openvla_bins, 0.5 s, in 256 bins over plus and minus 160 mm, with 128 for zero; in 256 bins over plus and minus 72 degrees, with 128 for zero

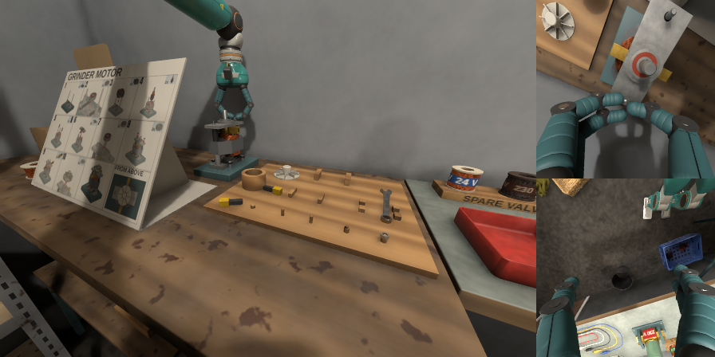R 393 81 -186, 0 92 39, -72 -27 64, 126, tips 0 -75 146, 12 74 147, -12 74 147. L -99 -178 572, 1 92 39, -100 -1 3, 1, tips 0 10 131, 12 -11 132, -12 -5 131. Base. Head 44 23. Camera 198, 0 -92 -38

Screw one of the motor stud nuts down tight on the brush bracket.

128 128 128 128 128 128 255 128 128 128 128 128 128 128 128 128 129 128 128 128 151 138 3 128 129 129 128 125 129 128 128 128 128 128 128 128 128
